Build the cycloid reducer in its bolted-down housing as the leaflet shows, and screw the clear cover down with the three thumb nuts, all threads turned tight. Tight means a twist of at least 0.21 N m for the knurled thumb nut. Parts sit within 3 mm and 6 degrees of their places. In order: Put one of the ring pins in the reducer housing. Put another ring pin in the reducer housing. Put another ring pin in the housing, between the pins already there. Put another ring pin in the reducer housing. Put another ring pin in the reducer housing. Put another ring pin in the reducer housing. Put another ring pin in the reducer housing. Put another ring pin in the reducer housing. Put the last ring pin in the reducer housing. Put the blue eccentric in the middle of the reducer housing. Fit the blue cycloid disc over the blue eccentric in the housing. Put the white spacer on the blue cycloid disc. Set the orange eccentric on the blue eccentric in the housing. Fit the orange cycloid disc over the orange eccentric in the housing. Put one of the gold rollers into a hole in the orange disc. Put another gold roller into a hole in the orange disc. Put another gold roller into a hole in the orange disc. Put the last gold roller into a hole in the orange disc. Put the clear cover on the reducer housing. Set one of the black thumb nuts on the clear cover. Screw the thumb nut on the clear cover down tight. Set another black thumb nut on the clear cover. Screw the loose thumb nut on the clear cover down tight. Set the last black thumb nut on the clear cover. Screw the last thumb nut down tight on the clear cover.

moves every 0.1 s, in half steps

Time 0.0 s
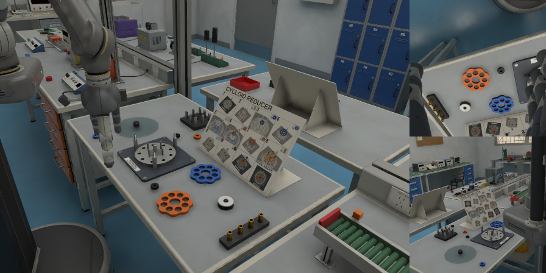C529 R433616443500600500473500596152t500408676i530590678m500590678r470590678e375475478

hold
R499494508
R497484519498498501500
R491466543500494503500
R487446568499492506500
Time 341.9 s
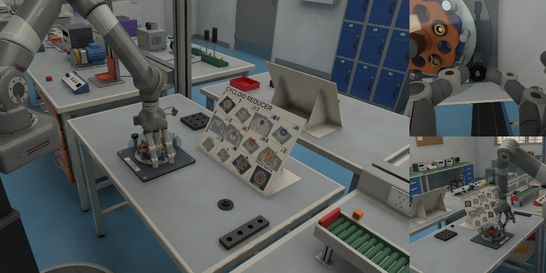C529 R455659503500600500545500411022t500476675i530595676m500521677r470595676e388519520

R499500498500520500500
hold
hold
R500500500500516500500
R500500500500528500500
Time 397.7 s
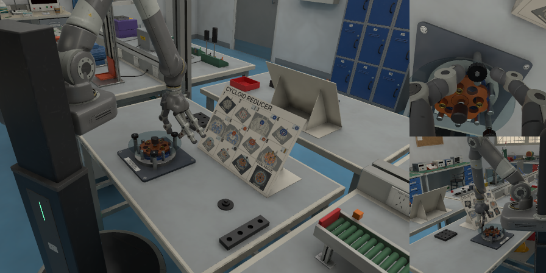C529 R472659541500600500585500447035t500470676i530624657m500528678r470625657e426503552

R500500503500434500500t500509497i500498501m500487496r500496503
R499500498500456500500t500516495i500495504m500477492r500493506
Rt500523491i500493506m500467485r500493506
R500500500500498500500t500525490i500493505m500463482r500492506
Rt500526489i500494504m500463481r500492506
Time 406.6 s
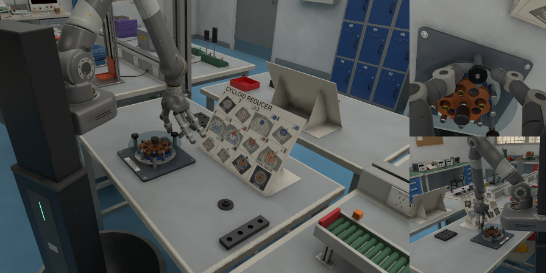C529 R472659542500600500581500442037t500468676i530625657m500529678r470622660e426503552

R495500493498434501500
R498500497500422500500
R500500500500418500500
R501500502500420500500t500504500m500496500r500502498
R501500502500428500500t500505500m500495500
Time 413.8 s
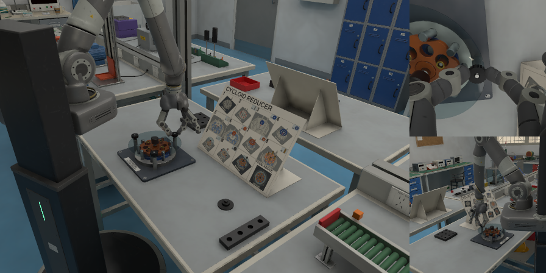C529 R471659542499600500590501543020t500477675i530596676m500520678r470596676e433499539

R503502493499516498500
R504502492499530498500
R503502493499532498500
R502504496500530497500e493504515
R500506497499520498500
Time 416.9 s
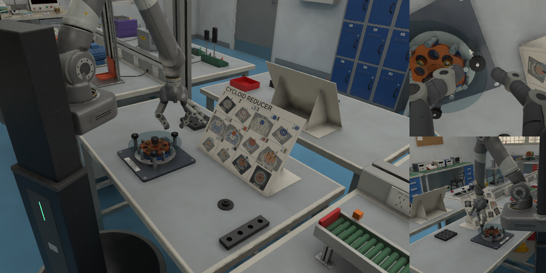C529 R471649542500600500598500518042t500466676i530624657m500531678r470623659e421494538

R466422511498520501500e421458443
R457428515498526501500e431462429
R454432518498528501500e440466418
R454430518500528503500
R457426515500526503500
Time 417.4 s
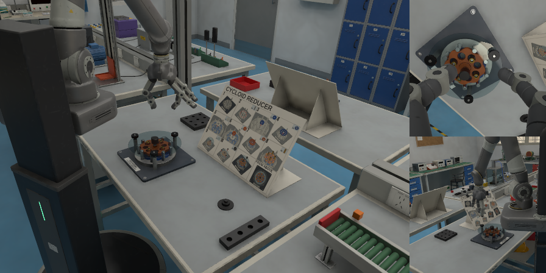C529 R460628546500600501600500495059t500458676i530624657m500540678r470623659e403483515

R470428509498518501500
R483436504498510501500
R495450503
R500466503498502501500
R500482500
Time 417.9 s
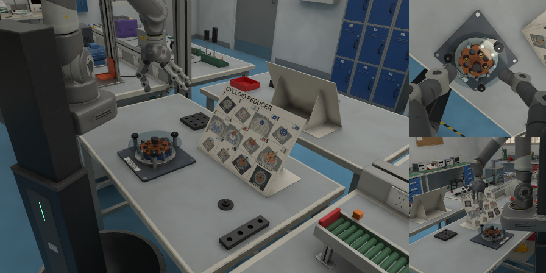C529 R456613547500600501599500485060t500458676i530624657m500540678r470623659e401482491

hold
hold
hold
hold
hold
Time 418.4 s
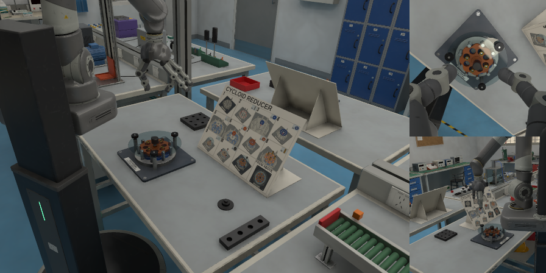C529 R455612547500600500599500485060t500458676i530624657m500540678r470623659e401482491

hold
hold
hold
hold
hold
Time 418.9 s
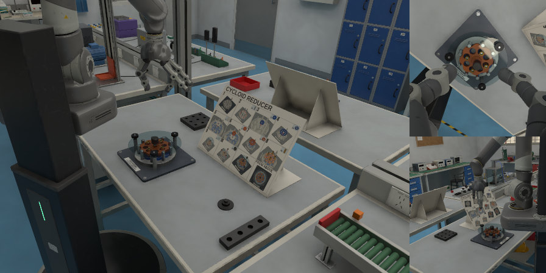C529 R455612547500600500599500485060t500458676i530624657m500540678r470623659e401482491

done
